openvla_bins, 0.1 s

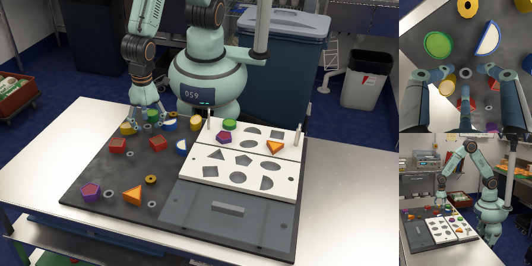R -166 -32 1129, 0 79 62, 28 59 -76, 49, tips 0 -32 146, 28 16 146, -28 16 146. Base. Camera 711, 0 -79 -61

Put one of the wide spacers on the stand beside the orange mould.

128 130 130 128 128 128 74 128 129 128 127 127 128 129 127 128 128 128 128
